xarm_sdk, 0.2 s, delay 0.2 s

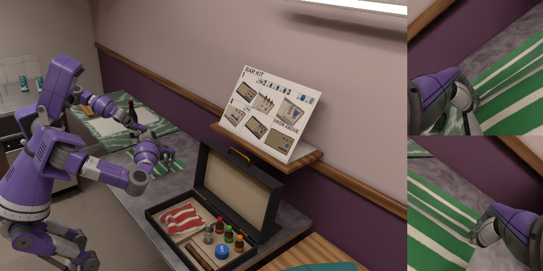R 577 -128 55, -1 0 -100, 100 -1 -1, 0, tips 15 36 125, 21 49 125, 4 50 125, -13 47 122. L 580 172 53, 0 0 -100, -100 1 0, 0, tips 13 -37 124, 17 -51 125, 4 -50 125, -12 -47 122. Base. Camera -170 -1491 1077, 51 71 -48, 81 -59 0
right.set_servo_cartesian([577.0, -127.9, 54.5, -179.3, 0.3, 89.4])
right.set_gripper_position(0)
right.move_thumb(14.7, 36.0, 125.1)
right.move_index(21.3, 49.4, 125.3)
right.move_middle(4.2, 50.3, 125.3)
right.move_ring(-12.6, 46.6, 122.0)
left.set_servo_cartesian([579.6, 172.4, 52.6, -179.9, 0.1, -90.8])
left.set_gripper_position(0)
left.move_thumb(12.6, -36.6, 124.5)
left.move_index(16.7, -50.9, 125.5)
left.move_middle(4.2, -50.3, 125.3)
left.move_ring(-12.4, -47.4, 121.9)
base.move(0.0, 0.0, 0.0)

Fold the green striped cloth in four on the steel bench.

right.set_servo_cartesian([576.7, -128.0, 56.7, -178.9, 0.0, 89.4])
right.move_thumb(17.7, 62.0, 115.1)
right.move_index(19.3, 35.4, 119.3)
right.move_middle(4.2, 45.0, 121.9)
right.move_ring(-12.6, 46.5, 122.0)
left.set_servo_cartesian([579.5, 172.4, 55.6, -179.8, 0.1, -90.8])
left.move_thumb(17.7, -59.8, 115.7)
left.move_index(19.4, -37.0, 119.9)
left.move_middle(4.8, -44.5, 122.4)
left.move_ring(-12.4, -47.3, 121.9)
base.move(-0.1, 0.0, 0.0)
